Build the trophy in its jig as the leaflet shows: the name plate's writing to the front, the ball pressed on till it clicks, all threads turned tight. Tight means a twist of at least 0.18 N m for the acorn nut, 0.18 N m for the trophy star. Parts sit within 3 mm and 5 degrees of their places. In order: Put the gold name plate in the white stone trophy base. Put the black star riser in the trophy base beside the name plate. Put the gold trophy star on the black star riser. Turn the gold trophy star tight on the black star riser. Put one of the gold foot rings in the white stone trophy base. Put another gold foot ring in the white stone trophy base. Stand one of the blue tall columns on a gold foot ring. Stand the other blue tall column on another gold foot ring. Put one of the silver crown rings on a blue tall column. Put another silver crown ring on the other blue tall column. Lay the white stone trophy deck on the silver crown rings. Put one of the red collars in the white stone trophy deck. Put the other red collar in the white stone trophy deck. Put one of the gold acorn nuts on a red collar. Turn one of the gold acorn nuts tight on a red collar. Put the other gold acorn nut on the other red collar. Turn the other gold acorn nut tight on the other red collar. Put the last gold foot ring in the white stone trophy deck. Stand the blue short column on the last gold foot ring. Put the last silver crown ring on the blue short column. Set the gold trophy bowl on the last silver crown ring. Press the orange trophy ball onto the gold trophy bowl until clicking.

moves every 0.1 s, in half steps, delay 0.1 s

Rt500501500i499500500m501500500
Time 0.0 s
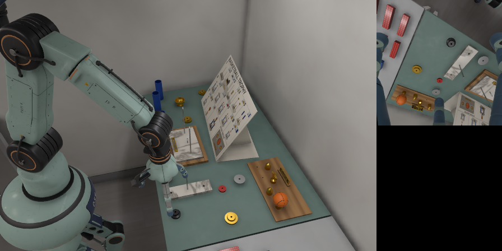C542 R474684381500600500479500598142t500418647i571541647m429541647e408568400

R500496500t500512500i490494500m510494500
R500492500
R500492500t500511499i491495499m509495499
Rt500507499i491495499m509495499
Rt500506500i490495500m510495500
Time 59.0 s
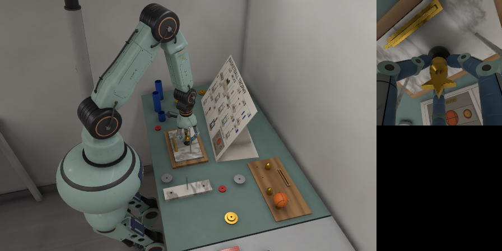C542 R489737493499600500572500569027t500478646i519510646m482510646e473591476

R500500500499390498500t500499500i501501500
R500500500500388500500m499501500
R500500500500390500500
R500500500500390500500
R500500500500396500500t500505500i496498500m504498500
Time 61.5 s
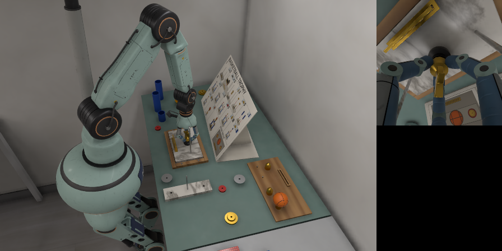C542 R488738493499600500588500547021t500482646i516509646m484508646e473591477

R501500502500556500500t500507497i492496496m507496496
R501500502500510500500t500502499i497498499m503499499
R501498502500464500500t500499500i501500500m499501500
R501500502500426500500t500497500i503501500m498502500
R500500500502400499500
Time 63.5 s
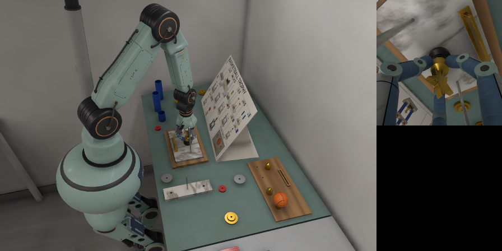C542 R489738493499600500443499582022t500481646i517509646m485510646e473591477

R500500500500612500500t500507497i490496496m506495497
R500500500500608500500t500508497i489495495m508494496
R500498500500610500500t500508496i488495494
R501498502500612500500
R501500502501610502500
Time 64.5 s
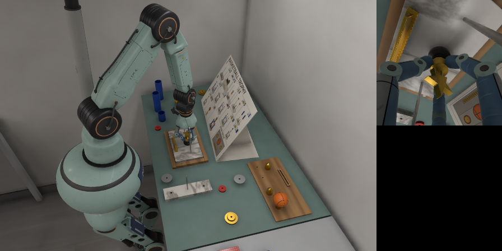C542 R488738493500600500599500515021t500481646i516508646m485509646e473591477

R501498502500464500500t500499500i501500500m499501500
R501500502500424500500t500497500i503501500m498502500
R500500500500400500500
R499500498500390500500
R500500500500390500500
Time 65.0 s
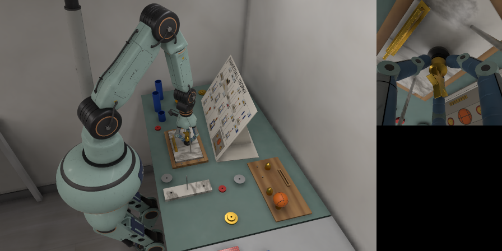C542 R489738493500600500585500553026t500478646i518509646m482510646e473591477

R500500500500392500500i501501500m499501500
R500500500500388500500t500499501i501501501m498501501
R500500500500390500500i501502501
R500500500500390500500
R500500500500390500500
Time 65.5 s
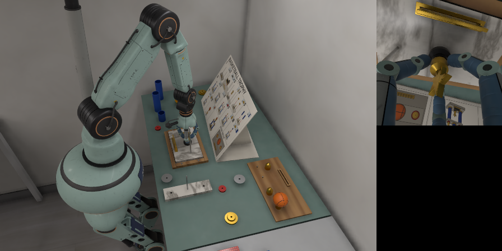C542 R489738493500600500496500600029t500477647i520511646m481511646e473591477

R500500500500394500500t500506500i496498500m504498500
R500500500500414500500
R500500500500436500500i496497500m504498500
R500500500502466499500t500503498i497498498m503498498
Rt500506496i493495496m507496496
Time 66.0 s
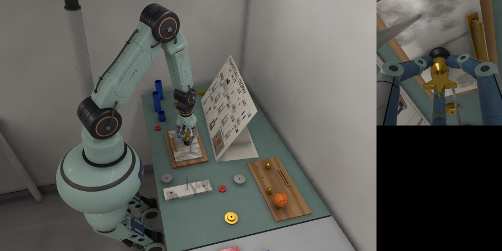C542 R488738493499600500421500562024t500481647i517511647m483510647e473591477

R500500500500500500500t500507497i492494496m508496496
Rt500508497i492494496
R500500500500504500500
R500500500500524500500t500507497m508496497
R500498500500548500500
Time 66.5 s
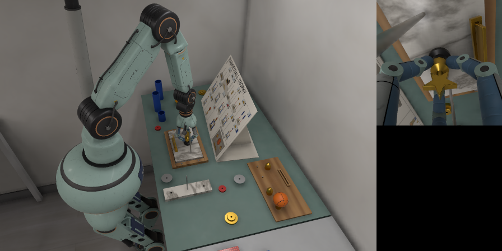C542 R488738493500600500419499559021t500482646i516510646m484509646e473591477

R500498500500576500500
R500500500500598500500
R500500500500608500500t500507497i491496496m506494496
R500500500500612500500t500508496i489495495m507493495
R500500500501610502500t500509496i488494494m509492495
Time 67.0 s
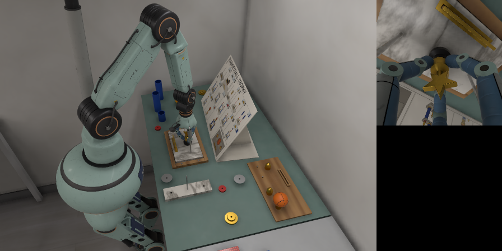C542 R489738493500600500482500598021t500482646i517509646m485510646e473591477

R500498500501610502500t500510496i487494494
R500498500498610501500
R501500502498610501500
R501500502500608500500
R500498500502608499500
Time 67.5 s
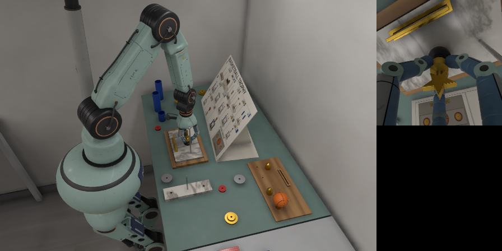C542 R489738493499600500576501566020t500481647i516508646m485509646e473592477

R501498502500586500500
R501500502500558500500t500508496i491496496m507494496
R501500502502510499500t500503499i497499499m503498499
R501498502502464499500t500499500i501501500m499501500
R500498500500426500500t500497500i503501500m498502500
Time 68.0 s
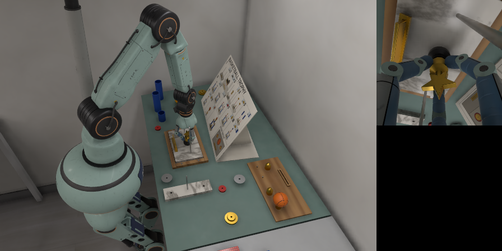C542 R489738493500600500600500509021t500481647i516509646m484508646e473592477

R500500500500400500500t500497500i504501500m498503500
R500500500500390500500
R500500500500390500500t500498500i501501500
R500500500500392500500i501501500m499501500
R500500500500390500500m499501500
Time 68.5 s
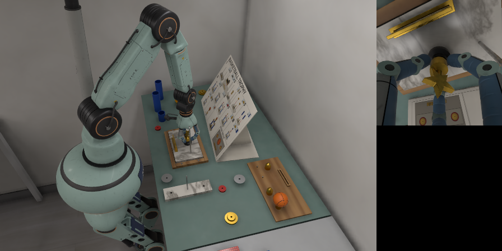C542 R489738493500600500556500583029t500477647i520510646m481511646e473591477

R500500500500392500500
R500500500500390500500m499500500
R500502500500390500500m499500500
R500500500502396499500t500506499i496498500m504497500
R500500500502414499500
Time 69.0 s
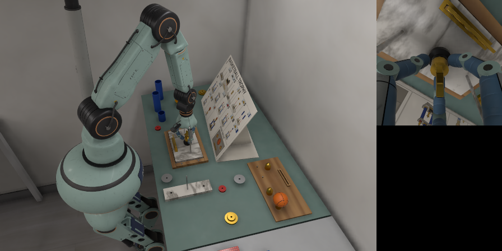C542 R489738493499600500456500590031t500476647i520511646m480511646e473592477

R500500500499442498500t500506500
R500500500499490498500t500501499i499499499m501499499
R500500500500538500500t500504498i495496497m506498497
R500500500500576500500t500507496i491494495m509496495
R500500500500600500500
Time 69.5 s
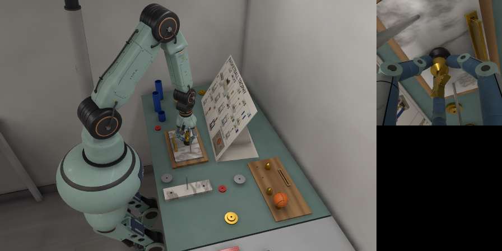C542 R489738493500600500431500572023t500481646i518510646m483509646e473591477

R500500500500606500500i490496496m507494496
R500498500501608502500t500507497i489496495m508493496
R500498500501610502500t500508497i488496495
R500500500500612500500
R500498500500610500500
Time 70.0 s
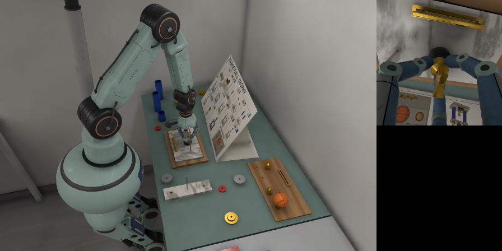C542 R489738493500600500523500597021t500482646i517508646m485509646e473592477

R501498502500608500500
R501500502500610500500
R501500502500604500500
R501498502501588502500
R501498502501560502500t500507497i492497497m507495497
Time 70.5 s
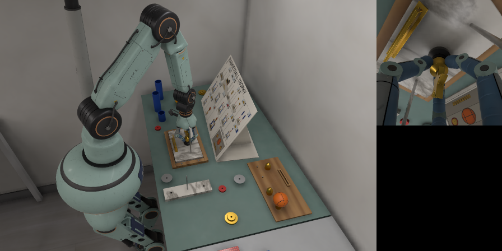C542 R488738493500600500595500530021t500481646i516508646m485509646e473592477

R501500502500510500500t500502499i497499499m503498499
R501500502502462499500t500499500i501500500m499501500
R500500500502426499500t500497500i503501500m498502500
R500500500500400500500
R500500500499390498500
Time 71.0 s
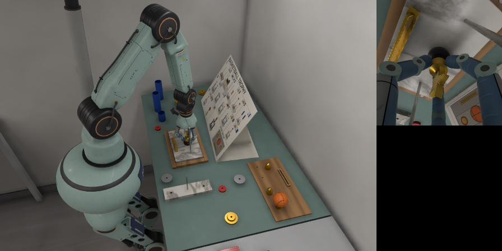C542 R489738493500600501594500534025t500479647i517509646m482509646e473592477

R500500500500390500500m499501500
R500500500500390500500t500499500i501501500m498501500
R500500500500390500500
R500500500500390500500i501502500
R500500500500392500500
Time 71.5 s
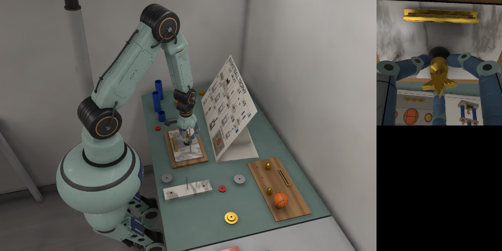C542 R489738493499600500517500599029t500477646i520510646m481511646e473592477

R500500500500390500500i500501500
R500500500502392499500t500504501i497499501m504498501
R500500500502414499500t500504500m504498500
R500500500499440498500t500505500m504498500
R500500500499468498500t500501499i499499499m501499499
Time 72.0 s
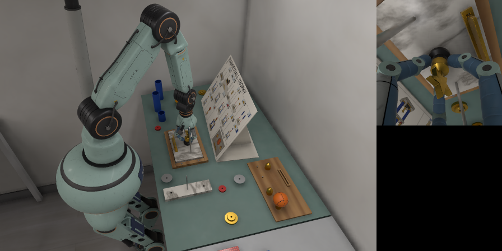C542 R489738493499600501428499569026t500480647i519511647m482510647e473592477

R500500500500490500500t500504498i495496497m505497497
Rt500508496i490493495m510495495
Rt500510496i488492494m513494494
R500498500500504500500
R500498500500524500500m512495495
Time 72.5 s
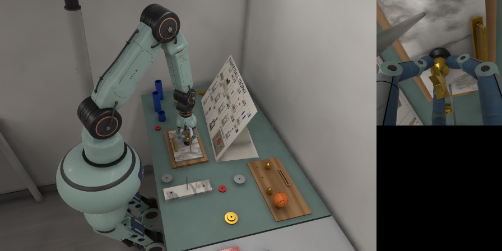C542 R489738493500600500419500558021t500482646i517510646m484508646e473592477

R500498500500548500500
R500500500500576500500m511495495
R500500500500600500500m510494495
R499498498500608500500
R500498500501608502500
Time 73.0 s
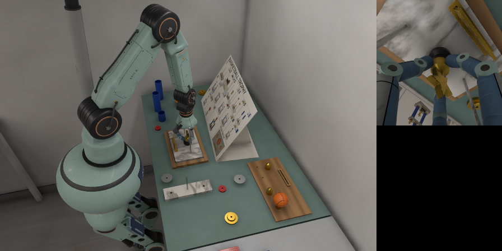C542 R489738493500600500462500593021t500482646i518509646m486510646e473592477

R500500500501610502500i487495494m509493495
R498500501500610500500
R498498501500612500500
R498498501500612500500
R501500502500608500500
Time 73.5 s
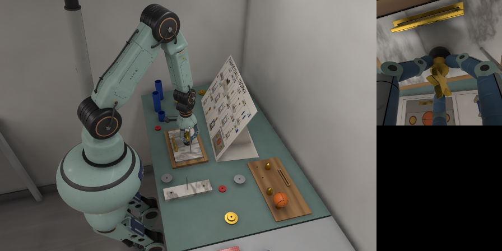C542 R489738493500600500561500579021t500481646i517509646m485509646e473592477

R501500502501604502500i488496495m509493495
R501498502501586502500
R501498502500558500500t500507497i491497496m507494496
R501498502500510500500t500502499i497499499m503498499
R501498502502464499500t500499500i501500500m499501500
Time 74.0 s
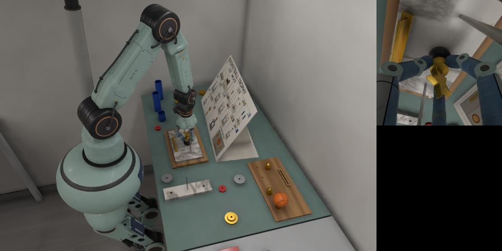C542 R488738493499600500600501507021t500481646i517509646m485509646e473592477

R501500502502426499500t500497500i503501500m498502500
R501500502500400500500i503501500
R500500500500392500500
R500500500500390500500t500499500i501500500m499501500
R500500500500390500500m498501500
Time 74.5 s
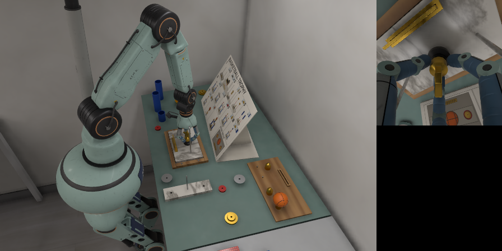C542 R489738493499600500572500570027t500478647i520511646m483510646e473592477

R500500500500388500500t500499500i500501500m498501500
R500500500502388499500
R500500500502390499500
R500500500499392498500m499501500
R500500500499392498500t500505500i496498500m503498500
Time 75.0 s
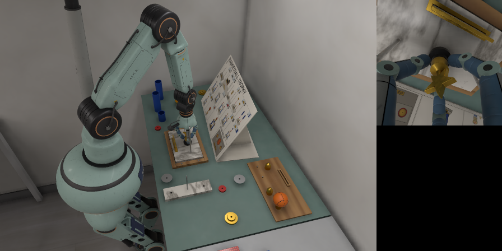C542 R489738493499600501476499597030t500477647i520511646m481511646e473592477

R500500500500412500500
R500500500500442500500t500505500
R500500500500490500500t500501500i499499500m501500500
R500500500500538500500t500504498i495496497m504498498
R500500500500574500500t500506497i492494496m508496496
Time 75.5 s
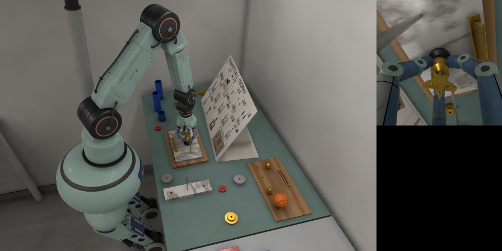C542 R489738493499600500424499565024t500481647i517511647m483510646e473592477

R500500500500598500500i491495496m507495496
R500500500500608500500t500507497i490496496m507494497
R500500500500610500500t500508496i488495495m508494496
R500500500500612500500t500509496i487494494m509494495
R501500502500612500500t500510496m510494495
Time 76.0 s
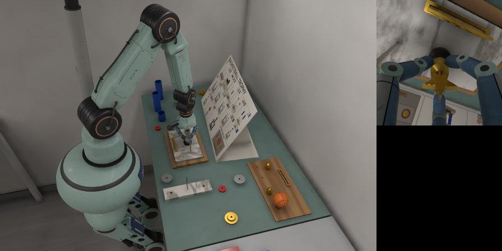C542 R489738493500600500502500600021t500482646i517509646m484509646e473592477

R501500502501608502500
R501498502501610502500
R501498502500608500500
R501500502500604500500
R501500502500588500500
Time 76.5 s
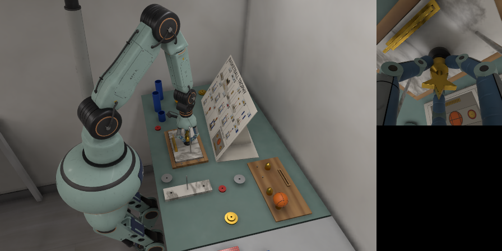C542 R488738493500600500587500549021t500482646i516509646m484509645e473592477

R501498502500560500500t500508497i491496496m508496497
R501498502500510500500t500503499i497499499m503499499
R501500502500464500500t500499500i501500500m499501500
R501500502502426499500t500497500i503501500m498502500
R502500499502400499500t500497500i504501500m498502500
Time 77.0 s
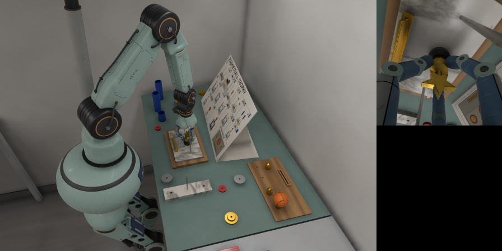C542 R488738493499600500598501518022t500481647i516510646m483508646e473592477

R502500499500390500500i503501500
R500500500500390500500m500500499
R500500500500392500500t500499500m500501500
R500500500499388498500m499501500
R500500500499390498500
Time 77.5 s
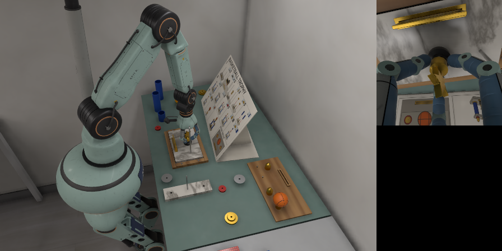C542 R489738493499600500537500593028t500478647i519511646m481510646e473592477

R500500500500390500500i501501501
R500500500500390500500m499501501
R500500500500394500500t500506500i496498501m503498501
R500500500500414500500i495497500
R500500500500438500500m504498500
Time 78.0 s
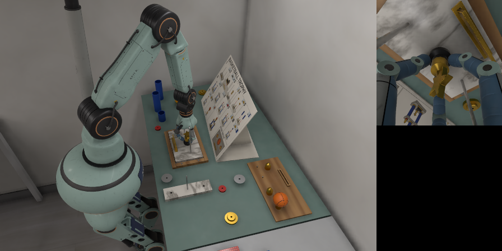C542 R489738493500600500439500579029t500478647i520511647m480511647e473592477

R500500500500466500500t500502499i496498498m503498499
Rt500506496i492494495m507496496
hold
Rt500506497
R500500500500504500500i493493496m507497497
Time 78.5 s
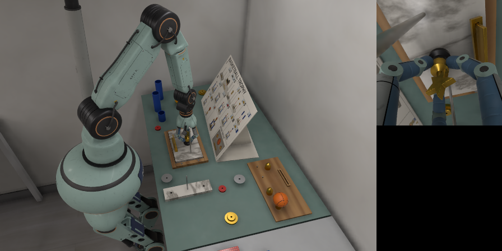C542 R488738493499600500419499558021t500482646i516510647m484509646e473592477

R500498500500524500500
R500498500500548500500
R500500500500576500500
R500498500500598500500i491496496m505495497
R500498500500608500500t500507497
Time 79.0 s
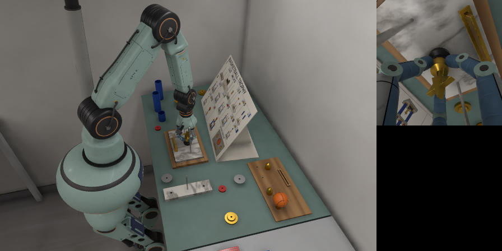C542 R489738493500600500444500583021t500482646i517508646m485510646e473592477

R500500500500610500500t500508497i489495495m506494496
R500498500500610500500t500509496i488494494m507493495
R500498500500612500500t500510496m508493495
R500500500500608500500i488494494
R500498500501608502500m508494496
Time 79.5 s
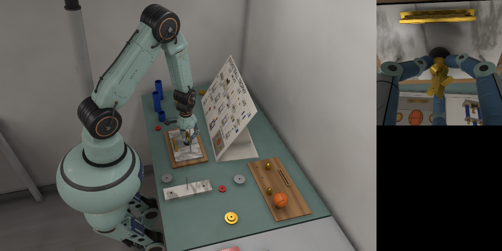C542 R489738493500600500544500590021t500481646i517508646m485509645e473592477

R500498500501610502500
R501498502500604500500
R501498502500588500500
R501498502500560500500t500508497i491496496m506495497
R501498502500510500500t500503499i497498499m502498499
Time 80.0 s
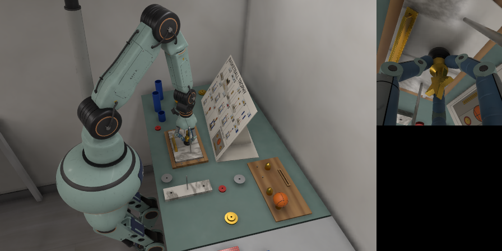C542 R488738493499600500599500515021t500481646i516508646m484508646e473592477

R501498502500462500500t500499500i501500500m499501500
R500500500500424500500t500497500i503501500m498502500
R500500500502400499500i504501500
R500500500502392499500
R500500500500390500500
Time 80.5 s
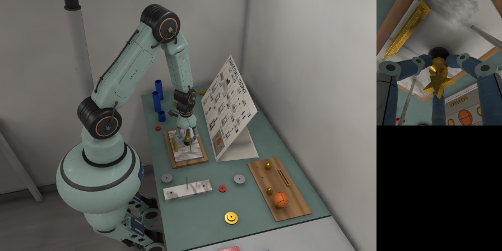C542 R489738493500600500585500553026t500478647i518510646m482509646e473592477

R500500500500390500500
R500500500500388500500t500499500m499501500
R499500498499390498500i500501500
R500500500499390498500m498501500
R500500500500392500500
